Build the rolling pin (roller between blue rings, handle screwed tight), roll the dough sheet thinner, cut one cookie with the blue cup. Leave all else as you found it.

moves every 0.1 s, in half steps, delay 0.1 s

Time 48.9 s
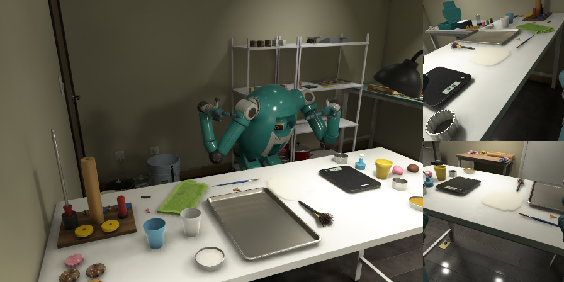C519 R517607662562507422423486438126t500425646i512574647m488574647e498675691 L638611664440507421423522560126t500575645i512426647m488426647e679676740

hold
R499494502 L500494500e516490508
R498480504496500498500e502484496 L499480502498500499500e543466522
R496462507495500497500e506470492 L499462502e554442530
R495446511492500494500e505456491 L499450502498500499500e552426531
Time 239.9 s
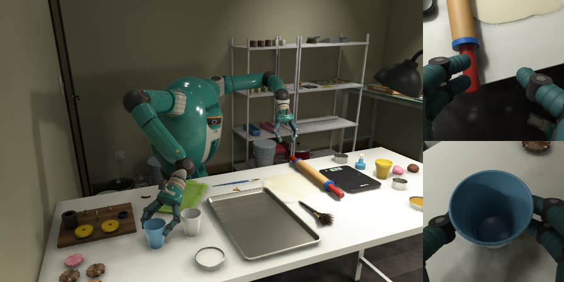C519 R448644467464558427410500544054t500462646i512535647m488533646e424557537 L585627625501582442400499496047t500533646i512469646m488468647e579569732

R499438502 L499478502495486515500
R499430502 L500472500493482519500
R504426502e468486519 L500468500492480521500
R508428506e473488518 L500468500491478522500
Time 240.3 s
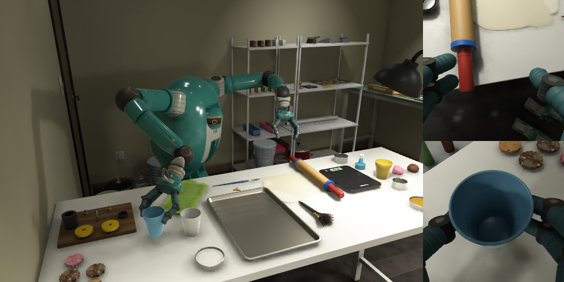C519 R448627467465558426410501544054t500462646i512535647m488533646e415554541 L584621625498578438403484483072t500545646i512455646m488456647e579568735

R520432519505498496500e468496519 L498468499493478523500
R537434532509494487500 L498468499493480523500
R552442549514490482500 L496468498491480522500
R561452560514488480500 L496474498491478522500
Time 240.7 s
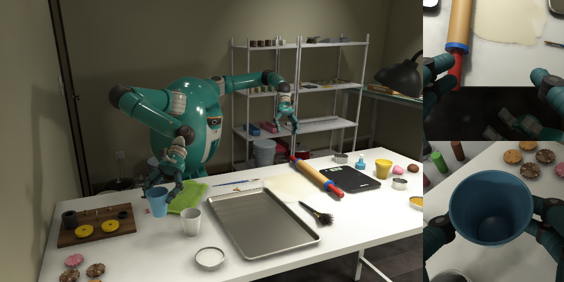C519 R454615472471563428409504541054t500462646i512535647m488533646e408554546 L584614624495575433410468471073t500546646i512455646m488456647e578567738

R568456566515488479500 L499472497491478522500
R569460567517488480500 L497472496490478524500
R569462567517488480500e499508497 L495476497491480522500
R569462567515488479500 L496476495491480522500
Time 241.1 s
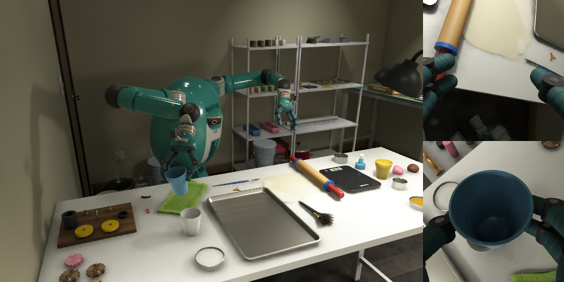C519 R471604489491576436407516532054t500462646i512535647m488533646e406554547 L583608624495568427425449458073t500546646i512455646m488456647e577566740

R571464568516488477500 L496474495491478522500
R571470568518488478500 L496478495493478523500
R571470568518486478500 L496478495493480523500
R573472568518486478500 L494480495490480524500
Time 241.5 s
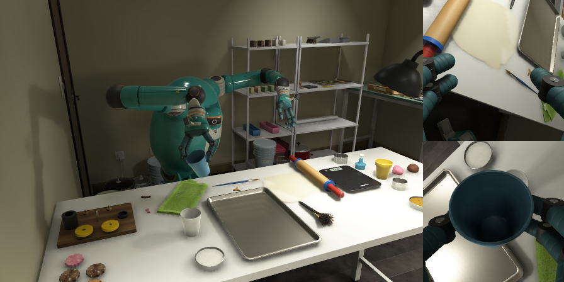C519 R485598503508583444407526527054t500462646i512535647m488533646e408554545 L582603623495563423440436451073t500546646i512455646m488456647e576565742

R573476568518486478500 L493480496491478522500
R572480570518486478500 L493482496491478522500e495484504
R572482570516488477500 L492482494491480522500
R575484569517486475500 L491484491491480522500
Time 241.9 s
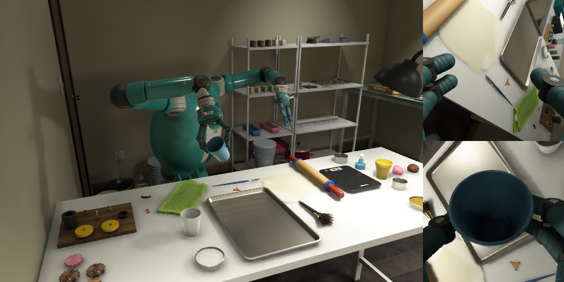C519 R504592520530586459411541521054t500462646i512535647m488533646e414552543 L581598621498556417464423448073t500546646i512455646m488456647e575562744

R575488569519486476500 L493484492491478522500
R574490571518486478500 L492486494493478523500
R574494571518486478500 L490488493493478523500
R574498571519486476500 L491488491490478524500
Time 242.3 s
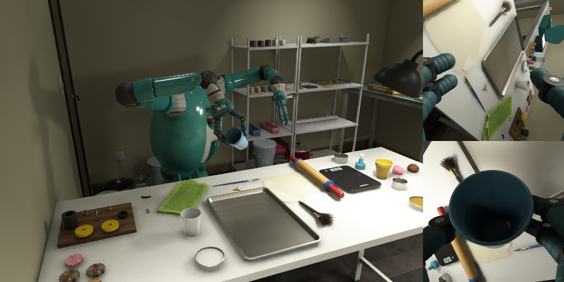C519 R519590535546584472416552518054t500462646i512535647m488533646e420550540 L579595620502552415484416448073t500546646i512455646m488456647e575560744

R574500571517486475500 L489488490490478524500
R574502571517486475500 L489490490491478522500
R575506569519486476500 L489492490493478523500
R575510569518486478500e547490490 L489494490492480525500e504514493
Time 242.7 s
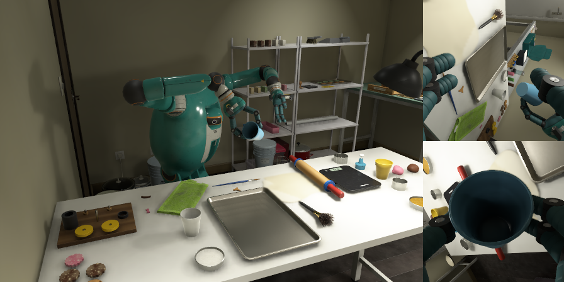C519 R536590551563577489425564518054t500462646i512535647m488533646e429549538 L577593617509547412507412454073t500546646i512455646m488456647e576562743

R574512571516486477500e551488492 L489494490490480524500e505518491
R574514571517486475500 L488494489491478522500
R573520568516486477500 L488498489493478523500
R574520567516486477500 L488496489492478525500
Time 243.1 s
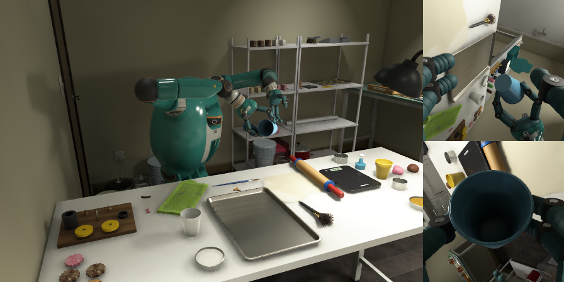C519 R553593567576565506435573519054t500462646i512535647m488533646e442547535 L575591615515543411530412462073t500546646i512455646m488456647e577568740

R570522565518488478500 L489496490491480522500
R563522561515488479500 L489496490493482519500
R551518550511490483500 L491498491495486515500
R536514536510494489500 L494500495495488511500
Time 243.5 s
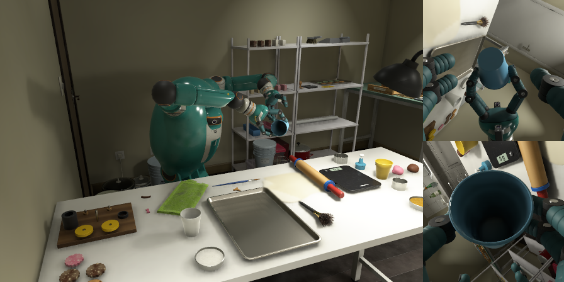C519 R569597582584550522446581523054t500462646i512535647m488533646e457552534 L572590613522541411549417474073t500546646i512455646m488456647e579574736

R518506518505496494500 L497498496497494505500
R504502505502498496500 L498500499
R500498500
hold
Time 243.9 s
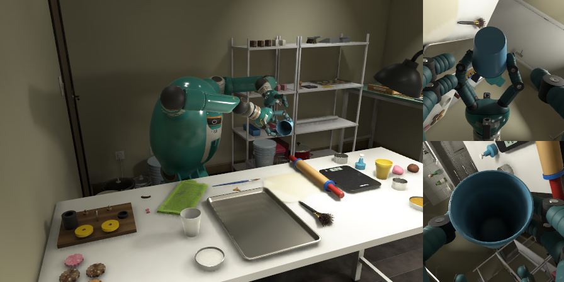C519 R571598585585547525448582524054t500462646i512535647m488533646e460554534 L572590612523540412552418476073t500546646i512455646m488456647e579575735

hold
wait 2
L499500497
hold
hold
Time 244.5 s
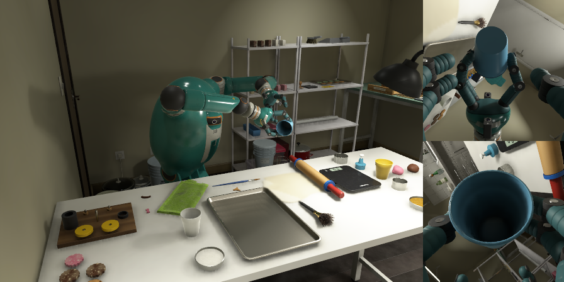C519 R572598585585547524448582524054t500462646i512535647m488533646e460554534 L572590612523540412552418476073t500546646i512455646m488456647e579575735

hold
L504510484t500499500i500501500
L510518467e506510470
R501502498 L512522459
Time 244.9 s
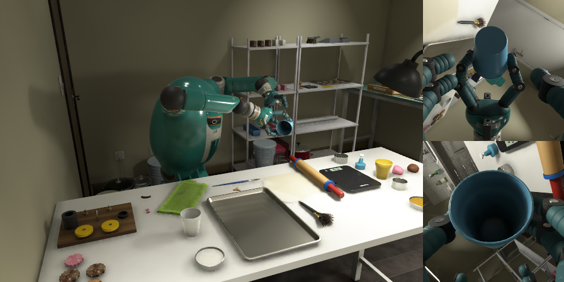C519 R571598585585547524448582524054t500462646i512535647m488533646e460554533 L572592609523540412552418476073t500545646i512455646m488456647e580576731

L513520457
L512522459499502502500
L512522459
L511520461
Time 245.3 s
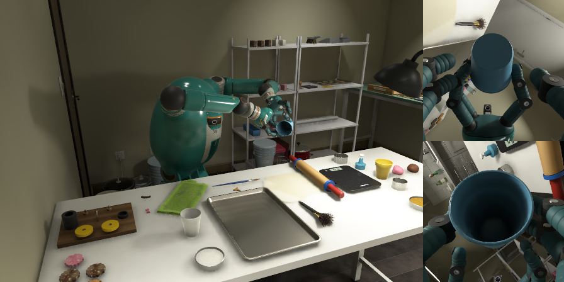C519 R572598585585547524448582524054t500462646i512535647m488533646e460554533 L576597599522540411552418476072t500545646i512456646m488456647e580580723

L510518467
L505510480
hold
hold
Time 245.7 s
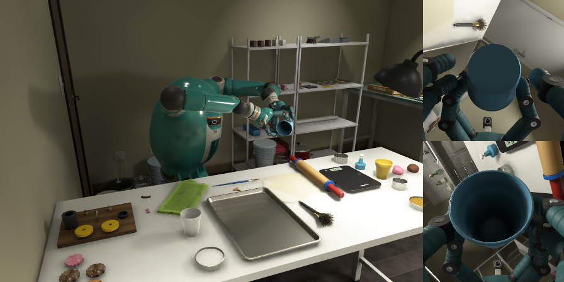C519 R572598585585547524448582524054t500462646i512535647m488533646e460554533 L577599594522540411552418476072t500545646i512456646m488456647e580583718

Lt500496500i500504500m500504500
Lt500488500i500512500m500512500
Li500512500
Lt500488500i500512500m500512500
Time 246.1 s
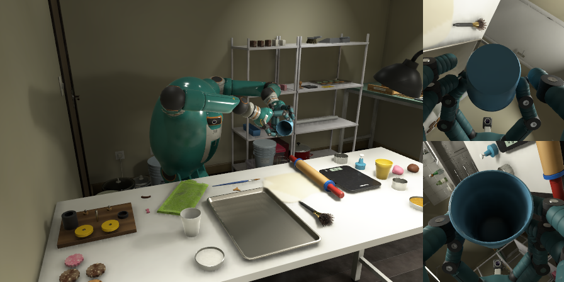C519 R572598584585547524448582524054t500462646i512535647m488532646e460554533 L577599594522540411552418476060t500539646i512462646m488460647e580583719

L500500500t500488500i500512500m500512500
Lt500498499i500501500m500502499
Lt500494498i500502499m500505498
Lt500488496i500506498m500510497
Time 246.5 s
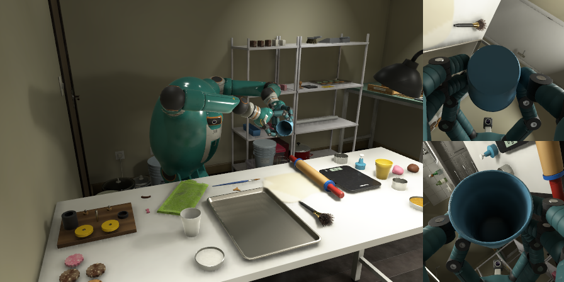C519 R571598584585547524448582524054t500462646i512535647m488532646e460554533 L577599594522540411552418476048t500532646i512469647m488464647e580582719

Lt500485496i500510498m500513498
Lm500513498
Lt500484496i500512497m500516497
Li500512497
hold
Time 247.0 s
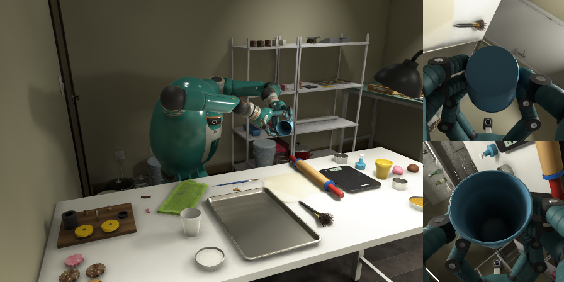C519 R571598585585547525448582524053t500462646i512535647m488531646e460554534 L577599594522541411552418476045t500530645i512470646m488466646e580582719

Rt500508499i500493499m500497500 Li500512497
Rt500503500i500498500m500499500
Rt500499500i500501500m500501500
Rt500498500i500502500m500502500
Rt500497500i500504500m500504500
Rt500496500i500505500m500506501 Lm500514498
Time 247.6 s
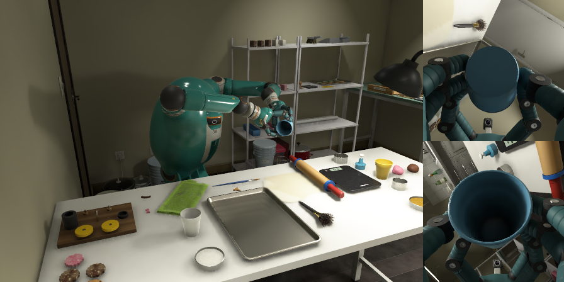C519 R571598585585547525448582524057t500460646i512537647m488532645e460554534 L577599594522540411552418476044t500530645i512470646m488466646e580582719

Rt500489500i500511500m500518501
Rt500492500i500510500m500520501 Lt500484496i500513497m500512498
Rm500521501 Lm500513498
Rm500507500
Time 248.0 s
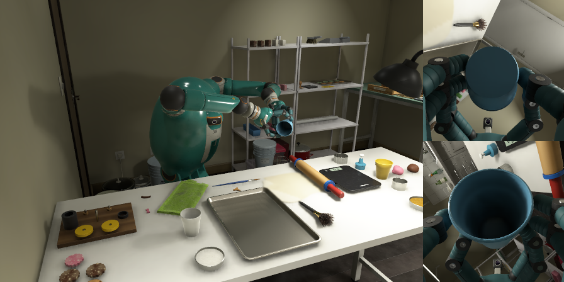C519 R572598585585547525448582524081t500451646i512547647m488553647e460554533 L577599594522540411552418476044t500530645i512470646m488467647e580583719

Rm500498500
hold
Rm500496500
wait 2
R480490495
